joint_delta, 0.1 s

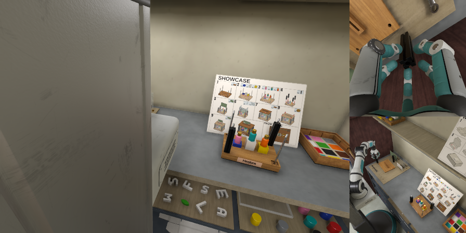R joints -51 66 52 3 57 -40, 508 583 129, 1 9 -100, 1 100 9, 44, tips 0 -30 146, 29 -9 146, 18 25 147, -17 25 147, -29 -9 146. Torso joints 824. Base. Camera -141 -163 486, 87 20 -46, 25 -97 6

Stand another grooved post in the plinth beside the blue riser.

R500506499500494500500t500500500i500500500m501500500r499500499l500500500 B500500500
